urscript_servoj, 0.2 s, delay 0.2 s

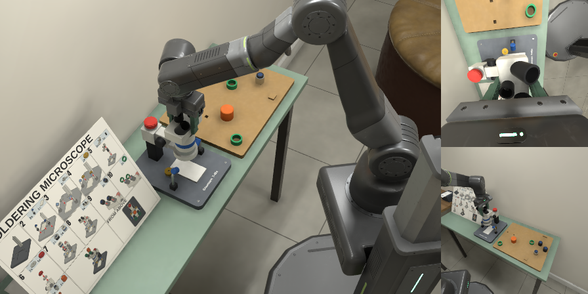R joints -75 38 80 0 63 112, 259 487 199, 0 0 -100, -61 -80 0, 56. Torso joints 417. Base. Camera -688 505 1236, 63 -8 -77, -13 -99 -1
servoj([-1.3073, 0.6561, 1.3906, -0.0009, 1.0913, 1.9576])
rq_move(126)
set_torso([0.417])
set_base([0.000, 0.000, 0.0000])

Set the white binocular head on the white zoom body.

servoj([-1.3074, 0.6642, 1.3947, -0.0011, 1.0810, 1.9578])
rq_move(91)
